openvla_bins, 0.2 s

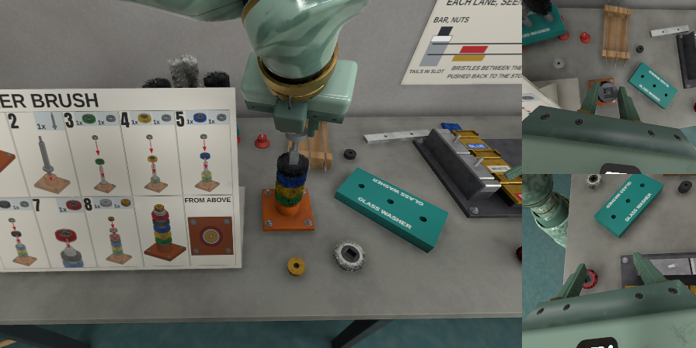R 470 32 401, -62 61 49, -18 -72 68, 83. L 54 -72 350, 15 22 96, 96 20 -20, 32. Base. Head 0 46. Camera 417, 0 -70 -72

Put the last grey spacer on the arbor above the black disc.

128 128 128 128 128 128 192 129 135 137 128 128 128 65 128 128 128 128 128
